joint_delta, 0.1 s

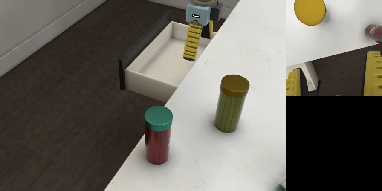R joints 57 33 -1 -2 1 -29 -55, 528 -601 1190, 2 -1 -100, -1 -100 1, 92. Torso joints 467. Base. Camera 746 -1314 1677, -35 66 -67, 88 47 0

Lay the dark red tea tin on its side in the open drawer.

R461516533470502527482500 T499
